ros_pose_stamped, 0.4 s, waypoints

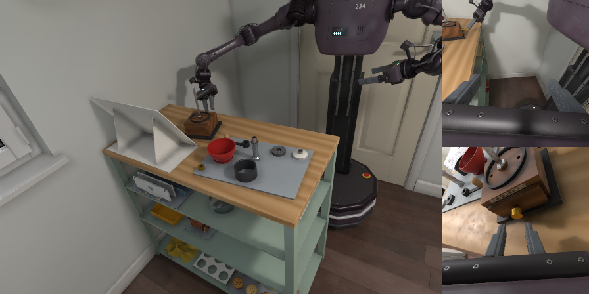R 397 -591 931, 69 44 -58, 12 -86 -50, 30. L 288 103 1088, -31 -88 -36, -95 33 0, 110. Base. Camera 1443 98 1574, -69 -44 -58, -44 89 -15
right_pose: {position: {x: 0.3966, y: -0.5910, z: 0.9315}, orientation: {x: -0.887, y: 0.044, z: -0.375, w: 0.265}}
right_gripper: {position: 0.0297}
left_pose: {position: {x: 0.2879, y: 0.1026, z: 1.0882}, orientation: {x: 0.478, y: -0.671, z: 0.329, w: 0.462}}
left_gripper: {position: 0.1100}
base: {forward: 0.0000, left: 0.0000, turn_left: 0.000}

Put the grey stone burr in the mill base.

right_pose: {position: {x: 0.3851, y: -0.5167, z: 0.9452}, orientation: {x: -0.886, y: -0.017, z: -0.376, w: 0.272}}
right_gripper: {position: 0.0427}
left_pose: {position: {x: 0.2886, y: 0.1027, z: 1.0881}, orientation: {x: 0.478, y: -0.670, z: 0.329, w: 0.463}}
base: {forward: 0.0000, left: 0.0002, turn_left: 0.000}
